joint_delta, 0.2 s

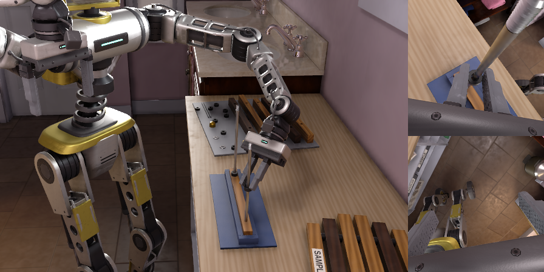R joints -7 124 29 110 -51 95 -147, 336 -322 437, 0 0 -100, 0 -100 0, 110. L joints 83 25 -106 63 -40 50 -78, 546 29 154, -2 -71 -71, -100 2 1, 19. Torso joints 465. Base. Camera 1054 -799 778, -55 70 -46, 78 62 1

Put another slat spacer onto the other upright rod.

L441475512442496493452492 B500500500
